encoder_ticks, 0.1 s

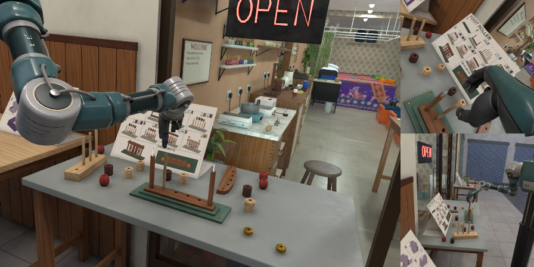R joints -49 11 75 104 89 -64 -57, 96 -556 207, 20 -5 -98, 96 -20 20, 40, tips 15 20 124, 23 77 125, 6 74 125, -10 40 66, -21 39 59. Torso joints 884. Base. Camera -784 -303 504, 88 -38 -28, -37 -93 9
1490,2173,2901,3236,3058,1320,1398,40,15,20,124,23,77,125,6,74,125,-10,40,66,-21,39,59,884,0,0,2048

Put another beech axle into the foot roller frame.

1481,2201,2854,3309,3043,1288,1425,40,15,20,124,23,74,125,6,74,125,-10,41,65,-21,39,59,884,0,0,2048
